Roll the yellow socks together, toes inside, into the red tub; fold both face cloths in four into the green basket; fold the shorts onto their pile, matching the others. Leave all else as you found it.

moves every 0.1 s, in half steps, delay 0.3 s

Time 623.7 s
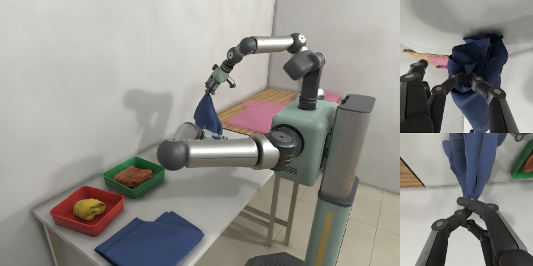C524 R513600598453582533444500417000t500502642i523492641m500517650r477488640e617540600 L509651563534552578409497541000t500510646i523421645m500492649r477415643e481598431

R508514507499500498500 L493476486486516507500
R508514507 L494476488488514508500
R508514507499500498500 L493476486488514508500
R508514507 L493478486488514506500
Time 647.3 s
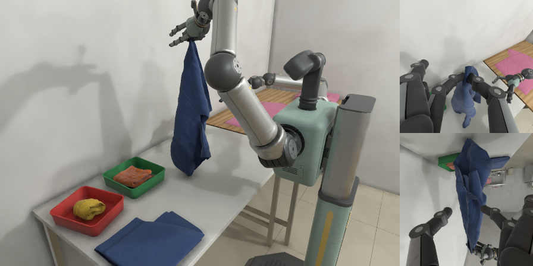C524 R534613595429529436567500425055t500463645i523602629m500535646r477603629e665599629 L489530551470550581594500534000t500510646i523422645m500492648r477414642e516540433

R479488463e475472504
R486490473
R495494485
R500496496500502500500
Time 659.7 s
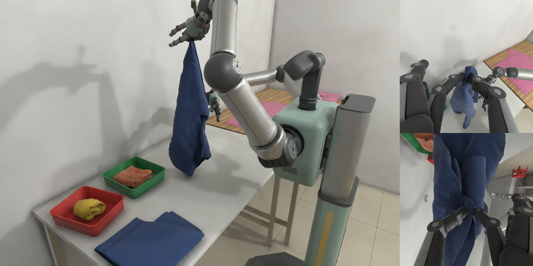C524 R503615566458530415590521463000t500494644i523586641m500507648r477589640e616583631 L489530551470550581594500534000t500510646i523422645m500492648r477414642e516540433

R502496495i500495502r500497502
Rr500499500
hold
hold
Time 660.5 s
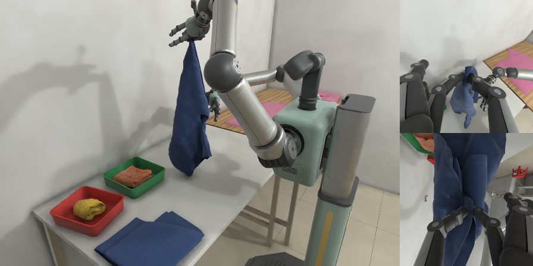C524 R503615565458530415590521463000t500494644i523577645m500507648r477585642e615583631 L489530551470550581594500534000t500510646i523422645m500492648r477414642e516540433

hold
hold
hold
hold
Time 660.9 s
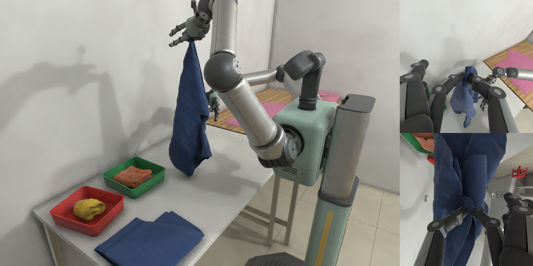C524 R503615565458530415590521463000t500494644i523577645m500507648r477579645e615583631 L489530551470550581594500534000t500510646i523422645m500492648r477414642e516540433

hold
R501498497
hold
hold
hold
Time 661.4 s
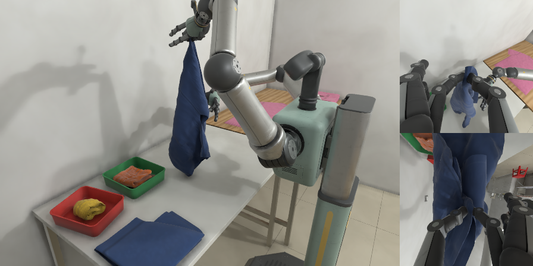C524 R503615565458530415590521463000t500494644i523577645m500507648r477578645e615583631 L489530551470550581594500534000t500510646i523422645m500492648r477414642e516540433

hold
hold
hold
hold
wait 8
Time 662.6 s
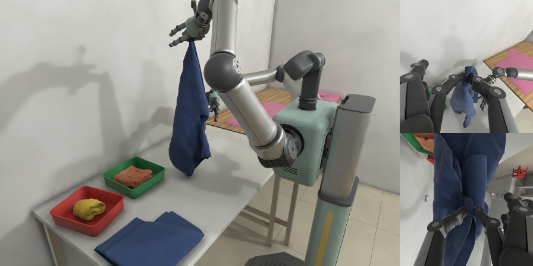C524 R502615565458530415590521463000t500494644i523577645m500507648r477578645e615583631 L489530551470550581594500534000t500510646i523422645m500492648r477414642e516540433

B500499500
B500490500
B500474500
B500460501
L515496517 B500450500
B500448500
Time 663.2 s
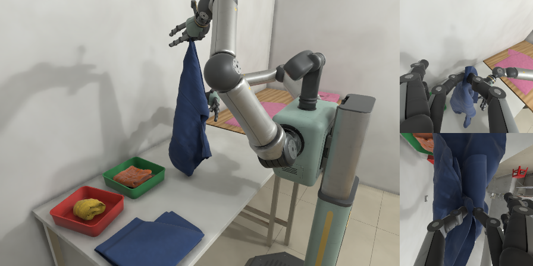C524 R503615566458530415590521463000t500494644i523577645m500507648r477578645e616583632 L489530551470550581594500534000t500510646i523422645m500492648r477414642e517540434

B500451500
B500464500
B500479500
hold
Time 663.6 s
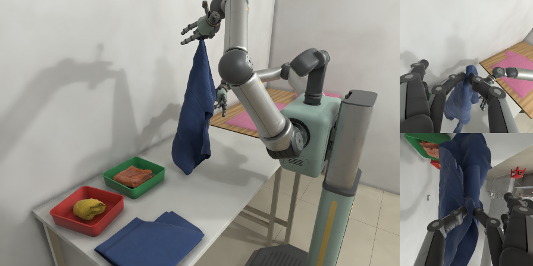C524 R515614584458530414590521462000t500494644i523577645m500507648r477578645e628583649 L502529570470550581594500534000t500510646i523422645m500492648r477414642e528539451

hold
hold
hold
hold
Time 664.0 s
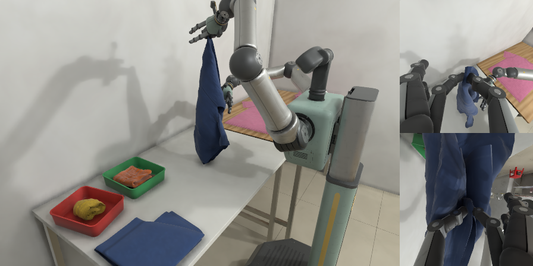C524 R521614592458530414590521463000t500494644i523577645m500507648r477578645e633582657 L507530578470550581594500535000t500510646i523422645m500492648r477414642e534540458

hold
hold
hold
hold
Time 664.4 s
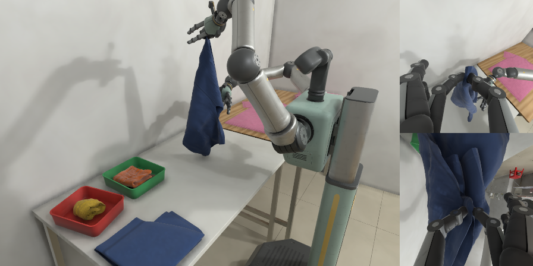C524 R520615591458530414590521463000t500494644i523577645m500507648r477578645e633583657 L507530577470550581594500534000t500510646i523422645m500492648r477414642e534540459

hold
hold
hold
hold
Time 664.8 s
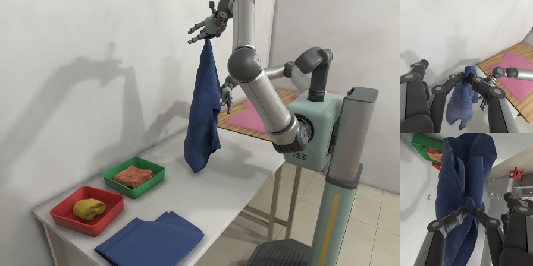C524 R520614591458530414590521463000t500494644i523577645m500507648r477578645e633583657 L507530577470550581594500535000t500510646i523422645m500492648r477414642e534540459

hold
hold
hold
hold
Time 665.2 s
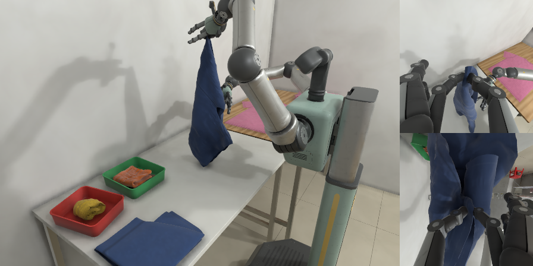C524 R520615591458530414590521463000t500494644i523577645m500507648r477578645e633583657 L507530577470550581594500535000t500510646i523422645m500492648r477414642e534540459

hold
hold
hold
hold
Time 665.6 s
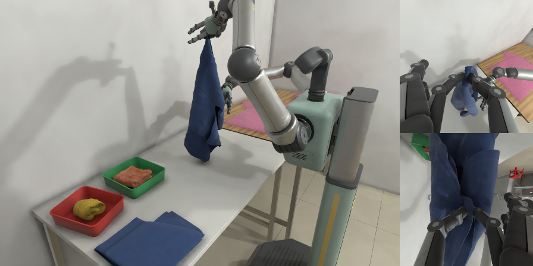C524 R520614591458530414590521463000t500494644i523577645m500507648r477578645e633583657 L507530577470550581594500535000t500510646i523422645m500492648r477414642e534540459

hold
hold
hold
hold
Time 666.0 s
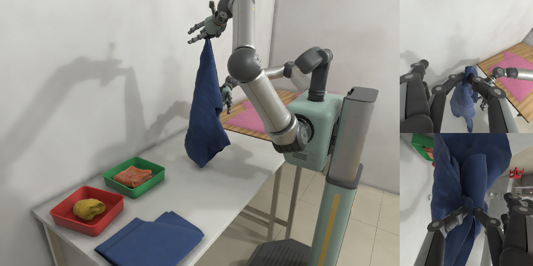C524 R520615591458530414590521463000t500494644i523577645m500507648r477578645e633583657 L507530577470550581594500535000t500510646i523422645m500492648r477414642e534540459

hold
hold
hold
hold
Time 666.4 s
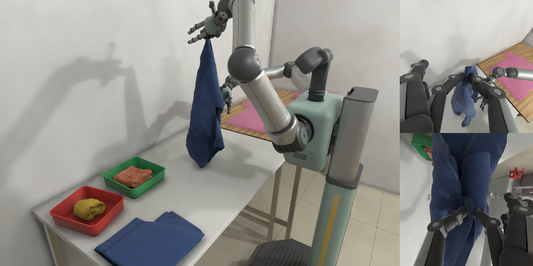C524 R520614591458530414590521463000t500494644i523577645m500507648r477578645e633583657 L507530577470550581594500535000t500510646i523422645m500492648r477414642e534540459

hold
hold
hold
hold
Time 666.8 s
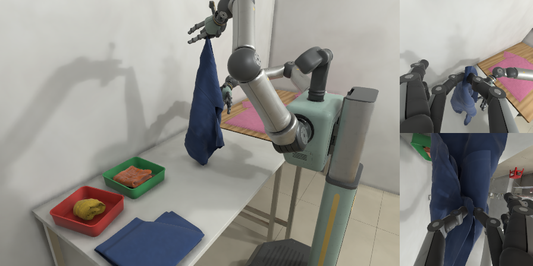C524 R520614591458530414590521463000t500494644i523577645m500507648r477578645e633583657 L507530577470550581594500535000t500510646i523422645m500492648r477414642e534540459

hold
hold
hold
hold
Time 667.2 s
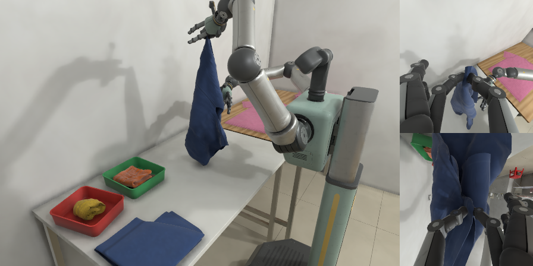C524 R520614591458530414590521463000t500494644i523577645m500507648r477578645e633583657 L507530577470550581594500535000t500510646i523422645m500492648r477414642e534540459

hold
hold
hold
hold
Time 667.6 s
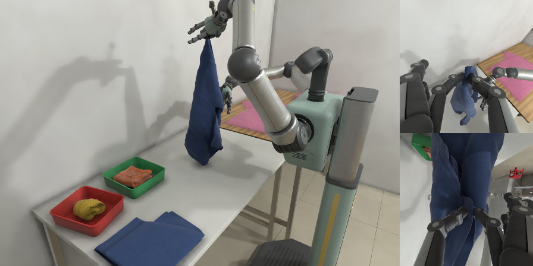C524 R520614591458530414590521463000t500494644i523577645m500507648r477578645e633583657 L507530577470550581594500535000t500510646i523422645m500492648r477414642e534540459

hold
hold
hold
hold
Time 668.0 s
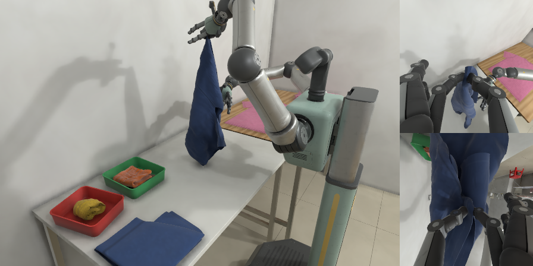C524 R520614591458530414590521463000t500494644i523577645m500507648r477578645e633583657 L507530577470550581594500535000t500510646i523422645m500492648r477414642e534540459

hold
hold
hold
hold
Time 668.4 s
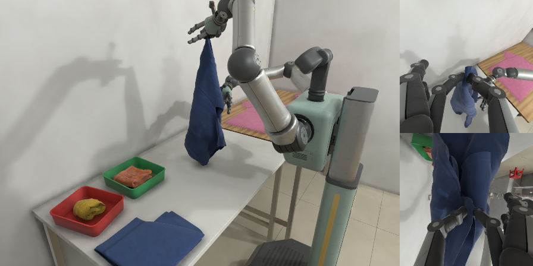C524 R520614591458530414590521463000t500494644i523577645m500507648r477578645e633583657 L507530577470550581594500535000t500510646i523422645m500492648r477414642e534540459

hold
hold
hold
hold
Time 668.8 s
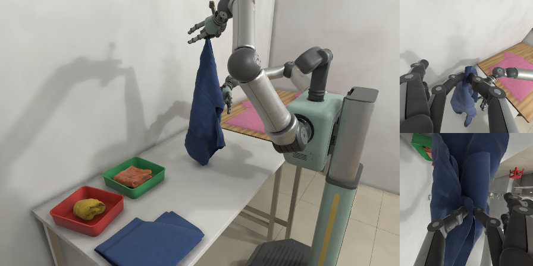C524 R520614591458530414590521463000t500494644i523577645m500507648r477578645e633583657 L507530577470550581594500535000t500510646i523422645m500492648r477414642e534540459

hold
hold
hold
hold
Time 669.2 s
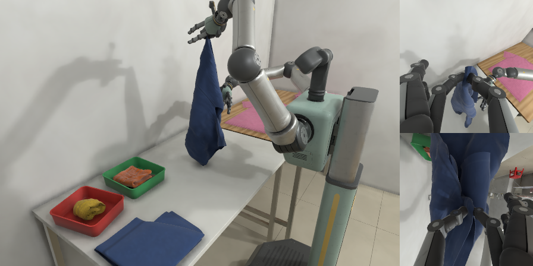C524 R520614591458530414590521463000t500494644i523577645m500507648r477578645e633583657 L507530577470550581594500535000t500510646i523422645m500492648r477414642e534540459

hold
hold
hold
hold
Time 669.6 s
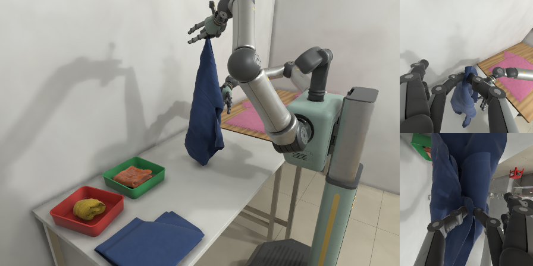C524 R520614591458530414590521463000t500494644i523577645m500507648r477578645e633583657 L507530577470550581594500535000t500510646i523422645m500492648r477414642e534540459

hold
hold
R500498504 L510498497
R496498511502502499500 L518498495
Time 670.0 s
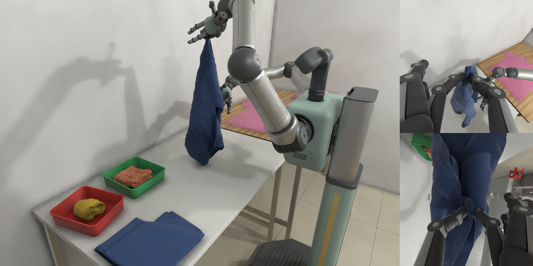C524 R520614591458530414590521463000t500494644i523577645m500507648r477578645e633583657 L507530577470550581594500535000t500510646i523422645m500492648r477414642e534540459

R495496516504504500500 L524498495
R494496519504504500500 L528498497
R495494521504504500500 L529498499
R496494522 L529498499
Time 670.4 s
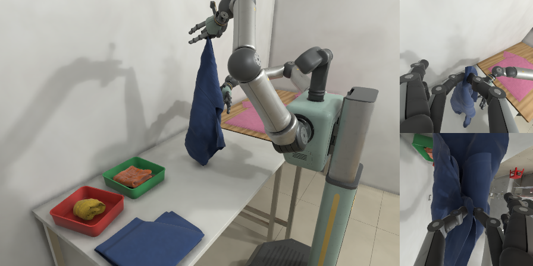C524 R520615593457531415590521462000t500494644i523577645m500507648r477578645e633582657 L509530577470550581594500535000t500510646i523422645m500492648r477414642e535539458

R494492523504504500500 L531500500
R493492526504504500500 L534500501
R496490527504504500500 L537500502500498500500
R496490527504504498500 L539500502
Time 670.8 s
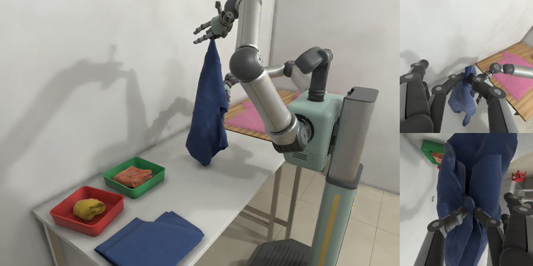C524 R518614598455533417589522461000t500494644i523577645m500507649r477578645e633581657 L514530577470550581594500535000t500510646i523422645m500492648r477414642e535539458

R495488530504506500500 L539502502
R496486531506506499500 L542504503
R495484534506506499500 L542504503497500499500
R496482531506504499500 L543504505
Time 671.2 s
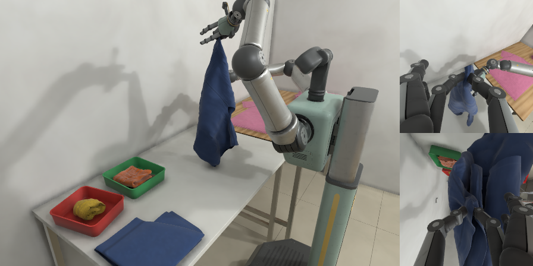C524 R516612604453536419588522458000t500494644i523577645m500507649r477578645e634580656 L522530578469550581594500535000t500510646i523422645m500492648r477414642e537538459

R497480533506504499500 L544504507
R497478533506506499500 L547506508
R497478533504506500500 L544506507
R497474533504506500500 L547508508
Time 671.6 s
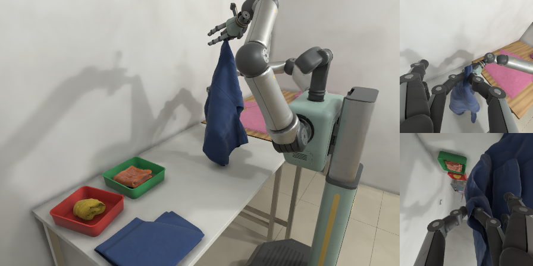C524 R515609612450539423587524456000t500494644i523577645m500507649r477578645e634577655 L530532579469551580593500536000t500510646i523422645m500492648r477414642e540536460

R497474535506506499500 L547508510
R499474534506506499500 L546508511
R499472534506506499500 L547510512500498500500
R499470534506506499500 L547512512
